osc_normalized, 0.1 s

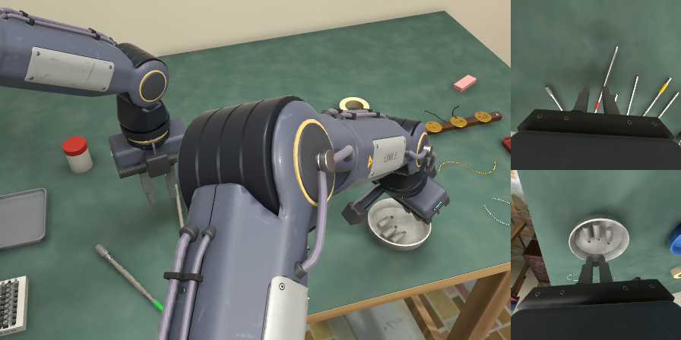R 713 -253 40, 41 -24 -88, 50 86 0, 11. L 580 132 62, 0 0 -100, 71 -70 0, 24. Camera 131 -233 655, 65 29 -70, 38 -92 -2

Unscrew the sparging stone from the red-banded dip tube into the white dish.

[0.001, -0.001, -0.009, -0.002, 0.003, -0.001, 0.53, -0.166, -0.003, 0.000, -0.002, -0.003, 0.139, 0.57]
